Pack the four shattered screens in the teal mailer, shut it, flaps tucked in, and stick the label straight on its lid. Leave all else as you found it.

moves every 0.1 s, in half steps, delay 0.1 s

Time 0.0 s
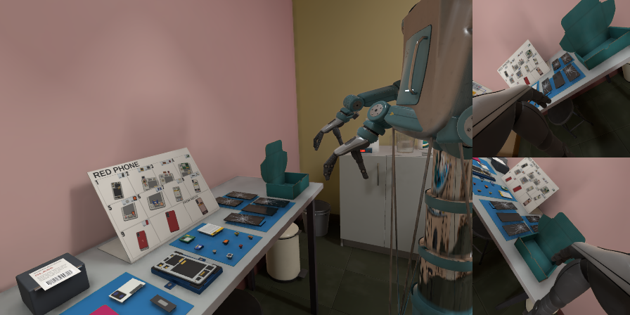C511 R605555542500600500405500532096t515488623i521606624m504606625e699489534 L587564455500600500595500468096t515512623i521394624m504394625e627519375

hold
R496494499500496500500 L497498497500504500500t500494501i500506501m500506500
R493482496500492500500 L493494494500508500500t500489501i500511501m500512500
R481462492500484500500 L482486488500516500500t500492501i500509501m500512500
R472440489500474500500 L474480479500526500500t500494500m500505500
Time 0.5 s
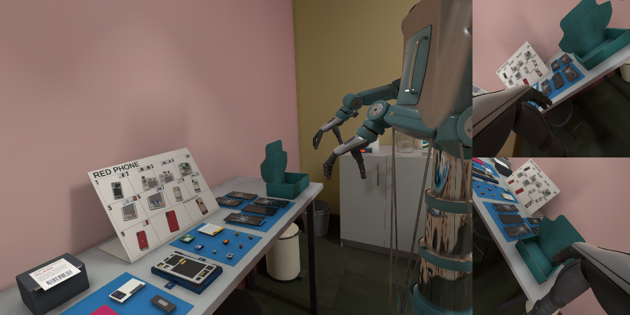C511 R604552541500600500404500528096t515488623i521606624m504606625e698488535 L586563454500600500593500464087t515504624i521403626m504402625e626519374

R464424487500466500500 L467474474500534500500t500499500
R460418485500462500500 L464472471500536500500t500489501i500507501m500503500
R459416482500462500500 L464470471500538500500t500498500i500502500m500502500
R459416482498462500500 L464470471502538500500t500492500i500503500m500503500
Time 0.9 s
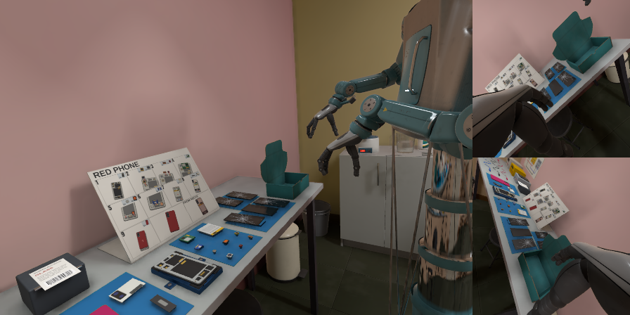C511 R596536538500600501400500503096t515488623i521606624m504606625e692477547 L579557448500600500582500442076t515498625i521408626m504406625e618518365

R460418485498462500500 L464470471502538500500t500483500i500509500m500506500
R464422487500464500500 L462470470500538500500t500503500i500499500m499500500
R470436487500470500500 L462470470500538500500m500499500
R480456491498480500500 L464470471500538498500i500494499
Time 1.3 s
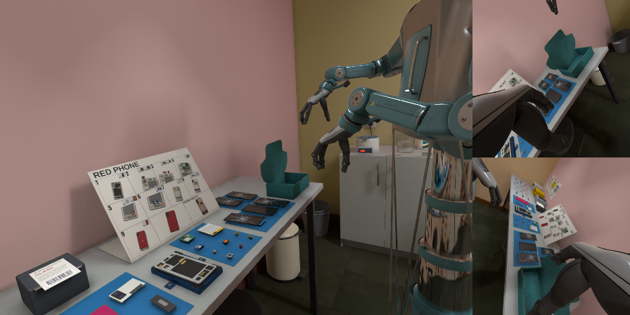C511 R588519535500600501403500477096t515488623i521606624m504606625e683467554 L571551442499600500562501421065t515491625i521411626m504409625e605514354

R489476495498490500500 L464470471500538498500t500505499
L464470471500538500500
L466472471500538500500
R500502500500500500500 L466472471500538498500
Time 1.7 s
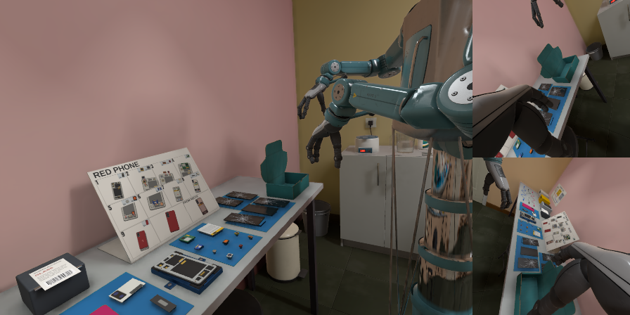C511 R586515534500600500405500470096t515488623i521606624m504606625e679468554 L563544436499600501537501407077t515499624i521407625m504408625e591505345

L464472471500538498500
R500500500 L464472471500538500500
L466472471500536500500
L467472474500534498500
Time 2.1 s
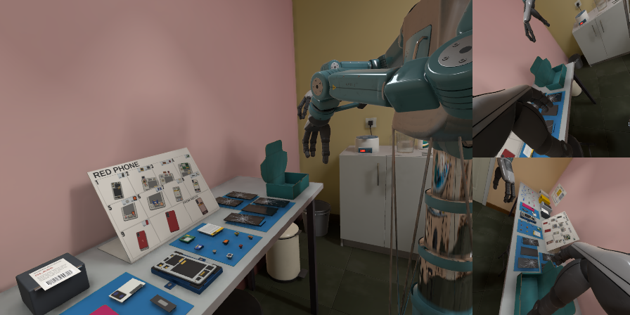C511 R586515534500600500405500470096t515488623i521606624m504606625e679468554 L555538430499600501510501401077t515499624i521407625m504408625e581495339

L472478479500528498500
L483484486500520500500
L492492492500512500500
L497496497
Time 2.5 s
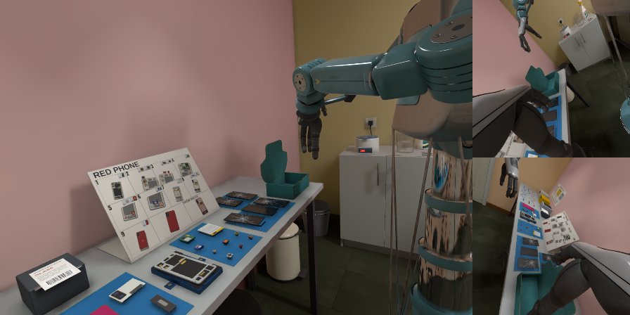C511 R586515534500600500405500470096t515488623i521606624m504606625e679468554 L550534426500600501492501400077t515499624i521407625m504408625e576490338

hold
hold
hold
B503499496
B512495484
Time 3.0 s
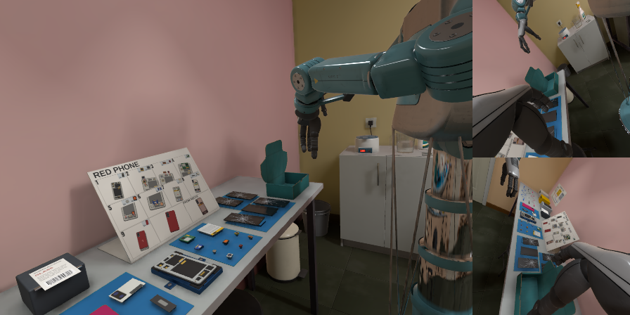C511 R586515535500600500404500470096t515488623i521606624m504606625e679468555 L550533426500600502490502400077t515499624i521407625m504408625e575489338

B523491469
B533486455
B541482444
B547479436
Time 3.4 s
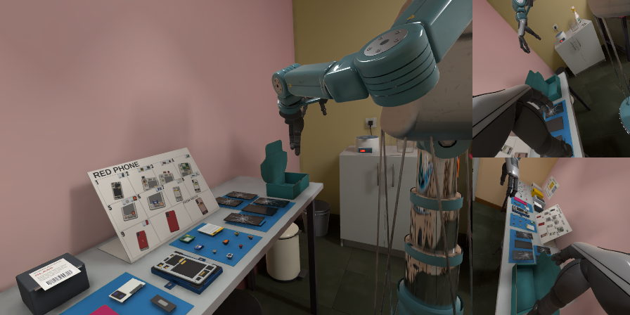C511 R589515549500600500402500481096t515488623i521606624m504606625e683468558 L541534445500600502480502402077t515499624i521407625m504408625e561489351

B549478432
B549478431
B547479435
B542481442
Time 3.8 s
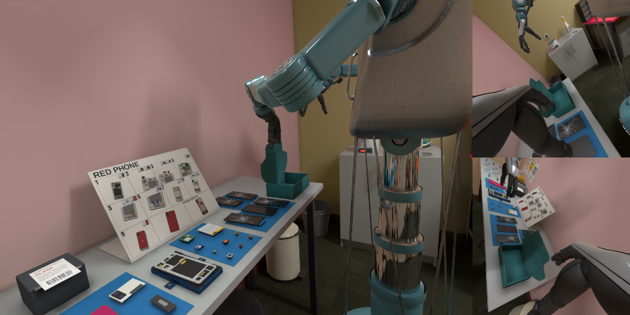C511 R599515577500600500400500502096t515488623i521606624m504606625e693468565 L531534485501600501460501408077t515499624i521407625m504408625e531489388

B534485452
B525489465
B514494480
hold
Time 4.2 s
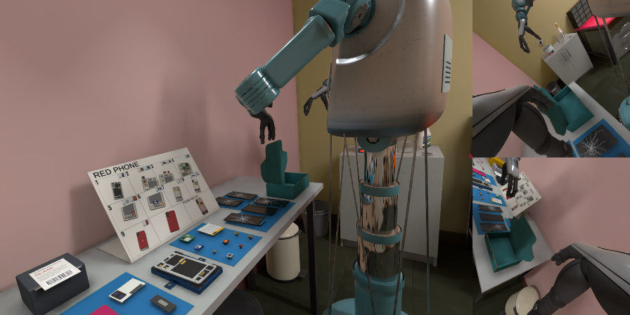C511 R609515594500600500401500515096t515488623i521606624m504606625e701468570 L529534512501600501448501415077t515499624i521407625m504408625e515489419

hold
hold
hold
hold
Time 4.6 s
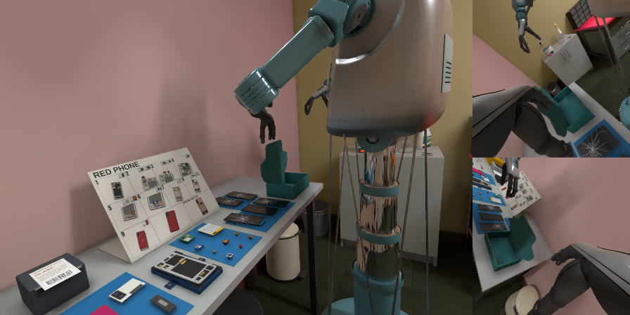C511 R610515593500600500401500515096t515488623i521606624m504606625e702468570 L530533511501600501448502415077t515499624i521407625m504408625e514489421

hold
hold
hold
R500504500 L500504500
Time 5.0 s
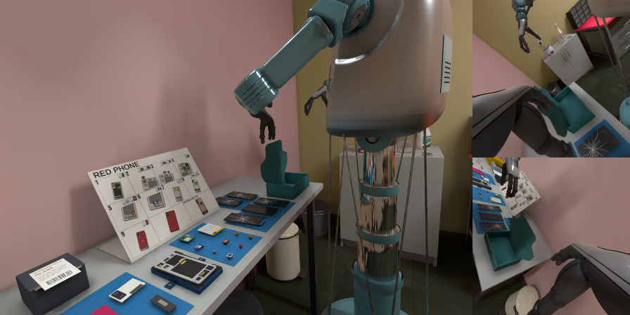C511 R610515593500600500401500515096t515488623i521606624m504606625e702468570 L529533512501600501448501415077t515499624i521407625m504408625e514489421

R500514502e500510502 L500514502e500514500
R500524500e501520502 L500524500e500528500
R500534500e501528504 L500534500e500538500
R500542500e501534502 L500542500e500542500
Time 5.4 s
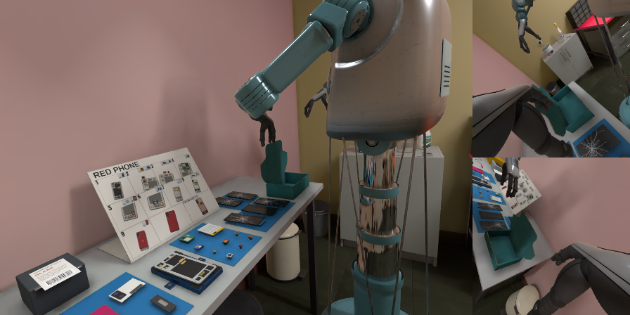C511 R610520593500600500401500515096t515488623i521606624m504606625e702472570 L529538512501600501448501415077t515499624i521407625m504408625e514494421

R500552500e500540502 L500552500e502548500
R500552500e500540502 L500554500e502548500
R500546500e500538502 L500546500e500544500
R500542500e499534504 L500542500e498542500
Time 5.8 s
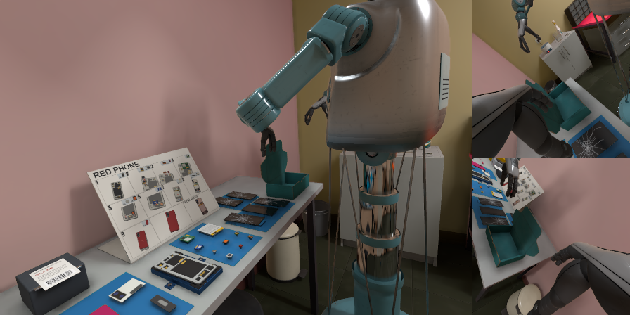C511 R610530593500600500401500515096t515488623i521606624m504606625e702480570 L529549512501600501448501415077t515499624i521407625m504408625e514504421

R500542500e499534504 L500542500e498542500
R500540500e499534504 L500540500e498542501
R500542500e499534504 L500540500e498542501
R500540500e499534504 L500540500e498542501
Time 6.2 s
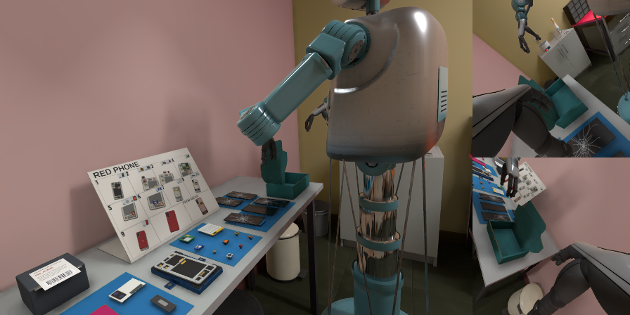C511 R610538593500600500401500515096t515488623i521606624m504606625e702486571 L529557512501600501448501415077t515499624i521407625m504408625e514511421

R500538500e499532504 L500538500e496542501
R500540500e499532504 L500540500e496544501
R500544500e499532506 L500544500e496544501
R500544500e499532506 L500544500e498544501
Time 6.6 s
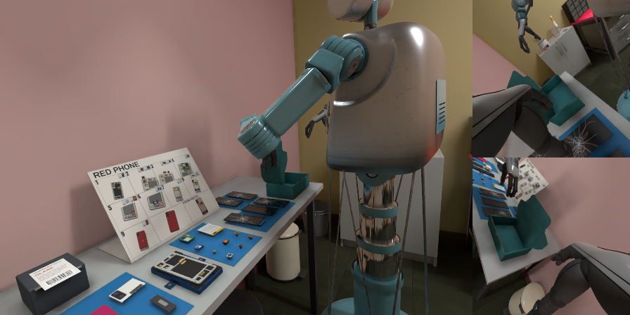C511 R610547593500600500401500515096t515488623i521606624m504606625e703493572 L529566512501600501448501415077t515499624i521407625m504408625e513520421

R500542500e499530506 L500542500e498544501
R500544500e499530506 L500544500e498544501
R500542500e499528506 L500542500e496544501
R500542500e499526506 L500542500e496544501
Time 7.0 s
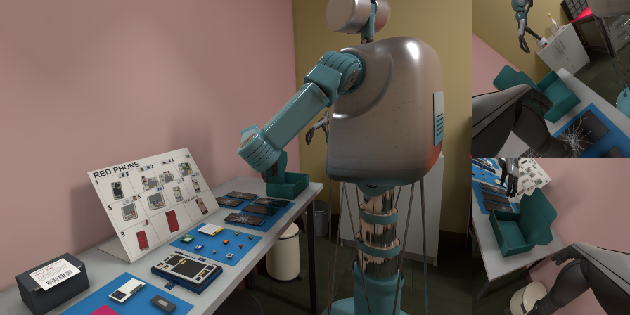C511 R610557593500600500401500515096t515488623i521606624m504606625e703499573 L529575512501600501448501415077t515499624i521407625m504408625e513530421

R500540500e498522508 L500540500e494542501
R500542500e498520508 L500542500e494542501
R500538500e498514510 L500538500e494542501
R500532500e497500512 L500532500e494542501
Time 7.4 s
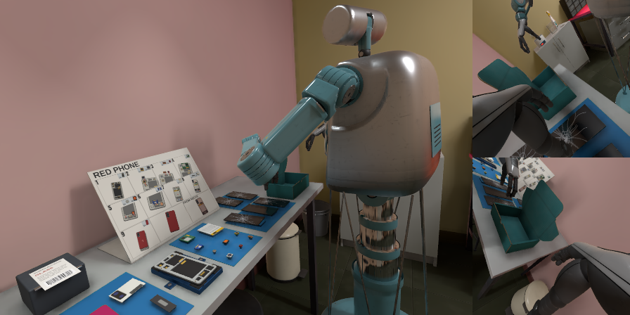C511 R610565593500600500401500515096t515488623i521606624m504606625e702504574 L530584512501600501448501415077t515499624i521407625m504408625e511539421

R500520500e495490511 L498520500e494530501
R500510500e497490505 Le496514501
Re500494502 L500502500
hold
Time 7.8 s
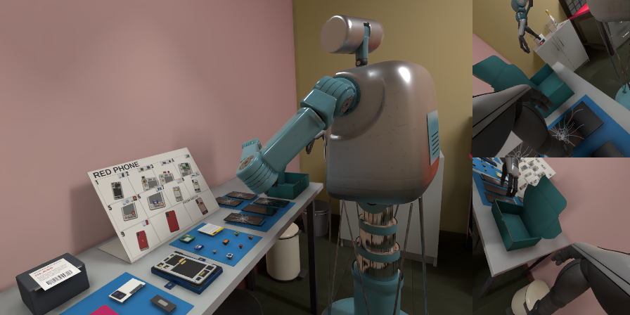C511 R610569593500600500401500515096t515488623i521606624m504606625e702503576 L529587512501600501448501415077t515499624i521407625m504408625e510545421

hold
R500502500
hold
L501510502
L501524504
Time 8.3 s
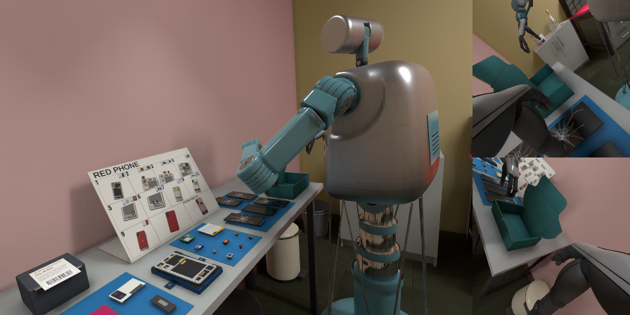C511 R610569593500600500401500515096t515488623i521606624m504606625e702503576 L529588512501600501448501415077t515499624i521407625m504408625e510545421

L501544506500502500500
L498558508
L498558508500502500500
L499548504
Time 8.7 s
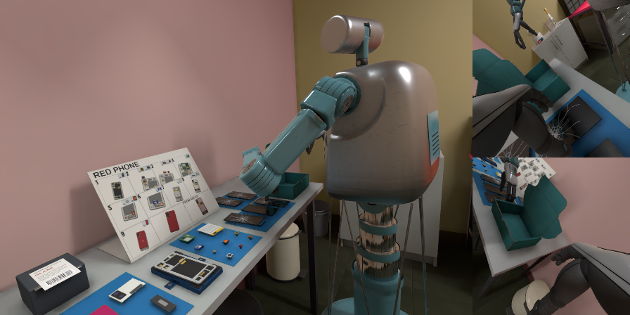C511 R610569593500600500401500515096t515488623i521606624m504606625e702503576 L529597513501600501447501415077t515499624i521407625m504408625e512548422

L500534500
L500520500
L500510500
hold
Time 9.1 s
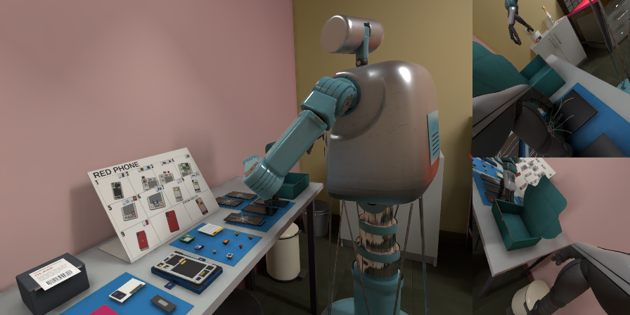C511 R610569593500600500401500515096t515488623i521606624m504606625e702503576 L529604514501600501447502415077t515499624i521407625m504408625e514551423

hold
Lt500495500i500505500m500504500
L500500500t500494500i500506500m500505500
Li500506500
Lt500494500i500506500m500505500
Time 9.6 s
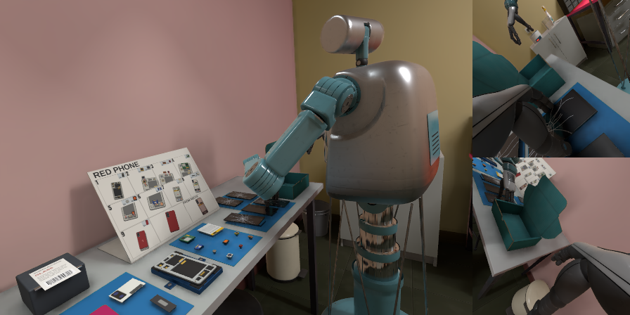C511 R610569593500600500401500515096t515488623i521606624m504606625e702503576 L529604514501600501447501415070t515496624i521412625m504411625e514550423

L500500500t500494500i500506500m500505500
Lt500499500i500501500m500505500
Lt500498500i500501500m500501500
Lt500490500i500506500m500502499
Lt501482500i500511500m500504500
Lt501478499i500513499m500506499
Lt501479499
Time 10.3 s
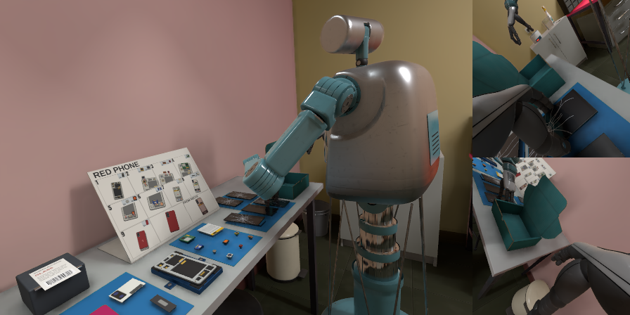C511 R610569593500600500401500515096t515488623i521606624m504606625e702503576 L529604514501600501447501415064t515494624i521416625m504415625e514550423

Li499513499m500507499
hold
Lt501479498
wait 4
L500486500
L500470500
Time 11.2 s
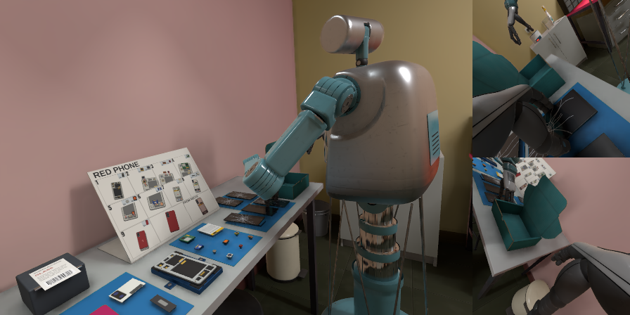C511 R610569593500600500401500515096t515488623i521606624m504606625e702503576 L529603514501600501447501415063t515493624i521416625m504415625e514550423

L500442500502498500500
L504422501500494500500
L511434498498482500500
L519460496498470500500
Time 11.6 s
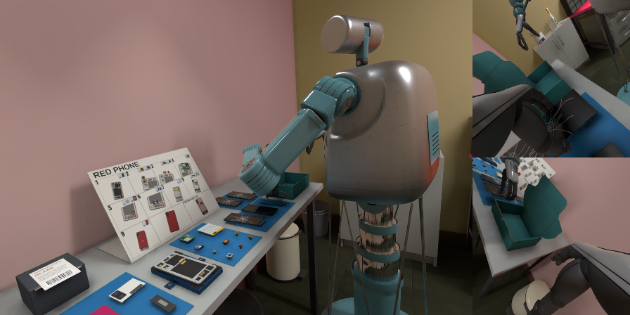C511 R610569593500600500401500515096t515488623i521606624m504606625e702503576 L530589513501600501452501412063t515493624i521416625m504415625e511547422

L523480497500464500500
L521486497500464500500
L523490497500464500500
L523490497498464500500
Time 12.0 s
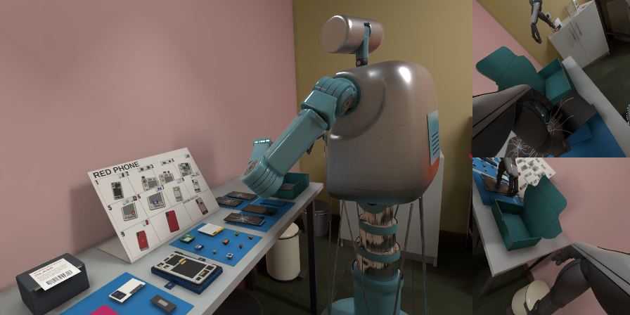C511 R610569593500600500401500515096t515488623i521606624m504606625e702503576 L534586513500600501473501404063t515493624i521416625m504415625e513549420

L523490499498464500500
L520490501500464500500
L521490505500464500500
L522492511500462502500
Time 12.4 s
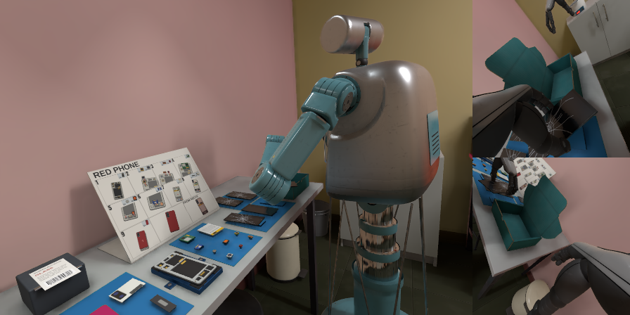C511 R610569593500600500401500515096t515488623i521606624m504606625e702503576 L540584513501600500503500400063t515493624i521416625m504415625e520555421

L520494519500462502500
L519496525500464500500
L520496529500464500500
L519498531500464500500
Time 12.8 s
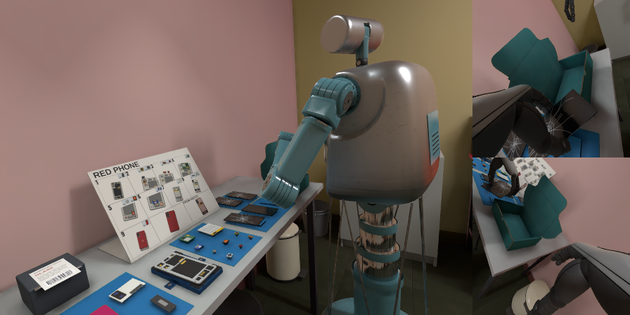C511 R610569593500600500401500515096t515488623i521606624m504606625e702503576 L544583518500600500531500405063t515493624i521416625m504415625e529562431

L519498531500464500500
L521498534500464500500
L523498542500464500500
L523500553500464502500
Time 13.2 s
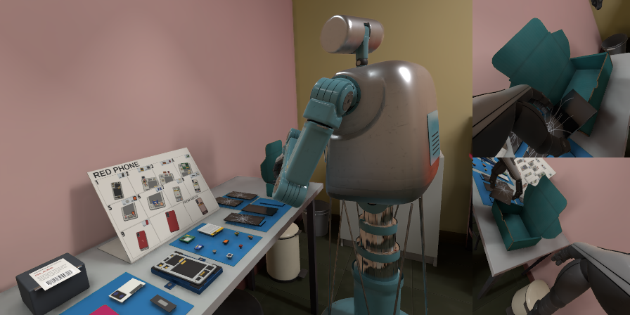C511 R610569593500600500401500515096t515488623i521606624m504606625e702503576 L548582524500600500552500415063t515493624i521416625m504415625e536566439

L525504568500464502500
L531508579502464500500
L531510585502466500500e540480592
L530510583501470502500e513464592
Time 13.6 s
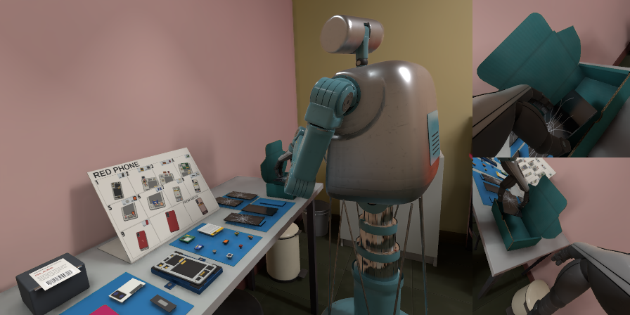C511 R610569593500600500401500515096t515488623i521606624m504606625e702503576 L554584539500600500573500432063t515493624i521416625m504415625e548567457

L522506565501478502500e499464574
L513504540502486500500e495474546
L506502518e495486521
L501500504500498500500
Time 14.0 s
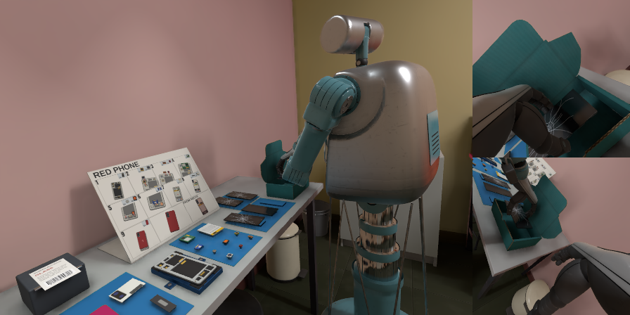C511 R610569593500600500401500515096t515488623i521606624m504606625e702503576 L558585551498600501582502443063t515493624i521416625m504415625e550561472

L500500500
Lt500480498i500513499
L500502500
L501512504e490496500
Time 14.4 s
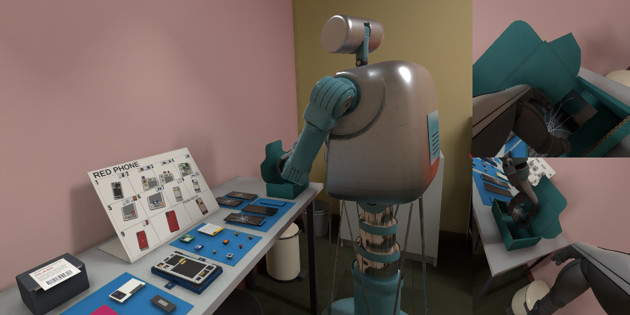C511 R610569593500600500401500515096t515488623i521606624m504606625e702503576 L558585551498600501583502444063t515493624i521416625m504415625e550560473

L503528507e481492502
L501552506500502500500e476492498
L497568503e474494496
L495562503e476492498
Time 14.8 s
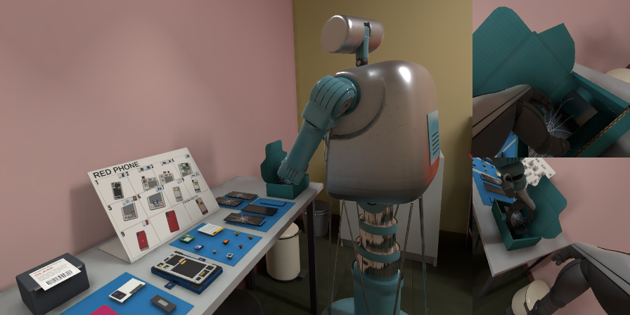C511 R610569593500600500401500515096t515488623i521606624m504606625e702503576 L558593552498600500582502443063t515493624i521416625m504415625e547559473

L498548501e481492502
L500532500e487492503
L500520500e491494502
L500510500e496496501
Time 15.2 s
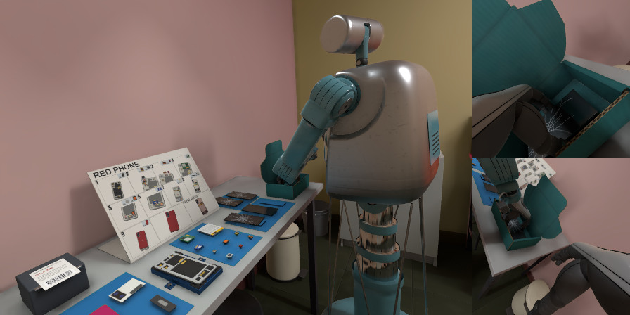C511 R610569593500600500401500515096t515488623i521606624m504606625e702503576 L558603552499600501582502443063t515493624i521416625m504415625e542557474

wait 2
Lt501485499i500510499m500505499
Lt500495500i500503500m500502500
Lt500501500i500499500m500499500e493494504
Lt500501500i500499500m500499500
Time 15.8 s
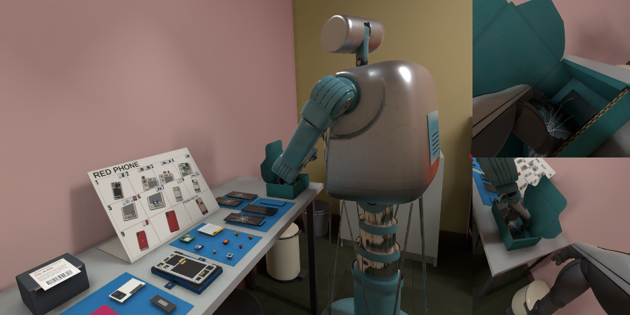C511 R610569593500600500401500515096t515488623i521606624m504606625e702503576 L558603552499600501582501443063t515494624i521416625m504415625e542556474

Lt500502500i500498500m500498500
Lt500502500i500498500m500497500
Lt500504500i500494500m500495500
Lt500504500i500495500
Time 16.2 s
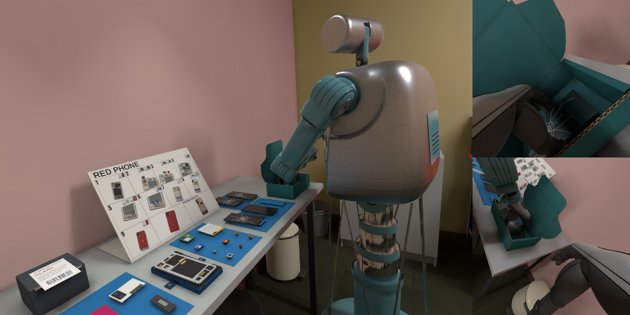C511 R610569593500600500401500515096t515488623i521606624m504606625e702503576 L558603552499600501582501443068t515496624i521413625m504413625e541556474

Lt501504500i500497500
hold
hold
Lm500499500
L502498499t500500501m500499500e491494504
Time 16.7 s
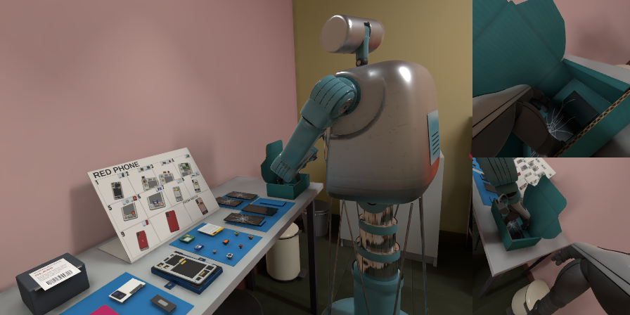C511 R610569593500600500401500515096t515488623i521606624m504606625e702503576 L558603552499600501582502443076t515500624i521409625m504409625e541556474

L502486499e488490507
L500468500t500498500
L502440500
L501418494e469468519
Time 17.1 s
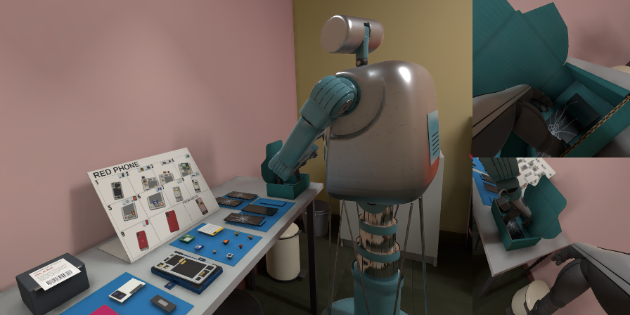C511 R610569593500600500401500515096t515488623i521606624m504606625e702503576 L558597552499600501582502443075t515499625i521409625m504408625e539553476

L494420472500508500500t500499500e448466502
L482436444498518500500e436480468
L472462419499526498500e427494434
L463484403499532498500e421496407
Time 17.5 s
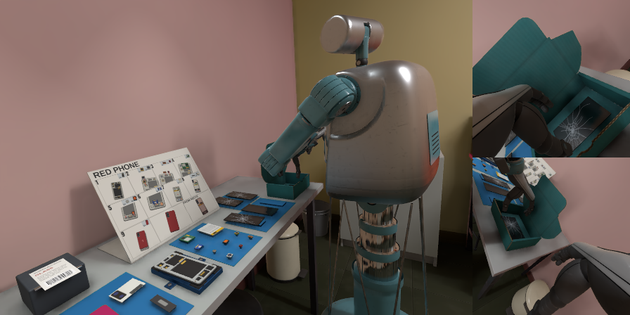C511 R610569593500600500401500515096t515488623i521606624m504606625e702503576 L556583544499600501577502436074t515498625i521409625m504408625e530549475

L458498398497536497500e421490389
L455500401497538497500e426478380
L452500407497538497500e438474372
L449502412497538495500
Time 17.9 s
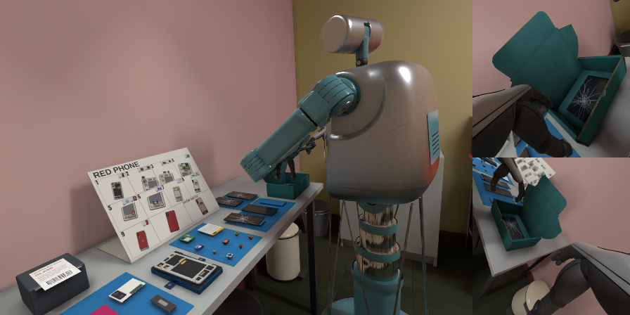C511 R610569593500600500401500515096t515488623i521606624m504606625e702503576 L547582524501600500557500418074t515498625i521409625m504408625e513547453

L448504416497538495500
L447502418497536495500
L447504418497536495500
L447504422497538495500
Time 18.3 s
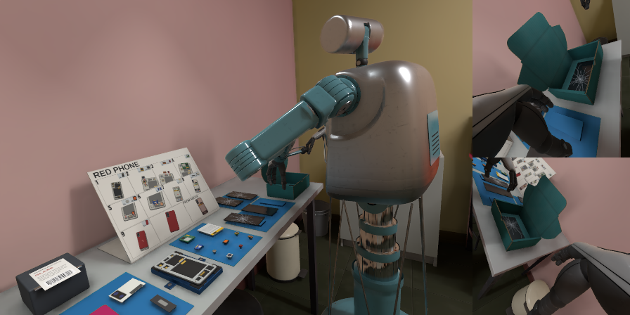C511 R610569593500600500401500515096t515488623i521606624m504606625e702503576 L536583506503600498533497406074t515498625i521409625m504408625e503536425

L445506429499538498500
L442508439500536498500
L442510449502538499500
L440512457504538501500
